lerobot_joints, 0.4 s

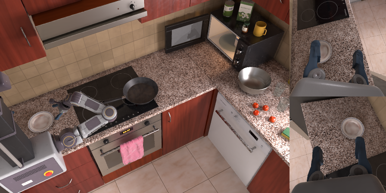R joints 148 89 57 137 53 -27 68, 315 -195 253, 32 69 -65, 94 -14 31, 72. L joints 157 1 -6 110 -66 -32 100, 355 56 294, -4 -76 -65, -88 33 -34, 72. Torso joints 591. Base. Camera -835 -347 1536, 59 -24 -77, -44 -90 -6
{"right_j1.pos": 148.4, "right_j2.pos": 88.7, "right_j3.pos": 57.3, "right_j4.pos": 137.3, "right_j5.pos": 53.5, "right_j6.pos": -27.4, "right_j7.pos": 68.5, "right_grip.pos": 100, "left_j1.pos": 156.6, "left_j2.pos": 1.1, "left_j3.pos": -6.2, "left_j4.pos": 110.3, "left_j5.pos": -65.5, "left_j6.pos": -32.4, "left_j7.pos": 99.6, "left_grip.pos": 100, "t1.pos": 591.4, "forward.pos": 0.0, "left.pos": 0.0, "turn_left.pos": 0.0}

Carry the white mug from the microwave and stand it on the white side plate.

{"right_j1.pos": 148.5, "right_j2.pos": 88.8, "right_j3.pos": 57.4, "right_j4.pos": 137.1, "right_j5.pos": 53.9, "right_j6.pos": -27.7, "right_j7.pos": 68.1, "right_grip.pos": 100, "left_j1.pos": 156.5, "left_j2.pos": 1.0, "left_j3.pos": -5.9, "left_j4.pos": 110.1, "left_j5.pos": -65.5, "left_j6.pos": -32.1, "left_j7.pos": 99.8, "left_grip.pos": 100, "t1.pos": 591.4, "forward.pos": 2.1, "left.pos": -6.7, "turn_left.pos": -0.6}
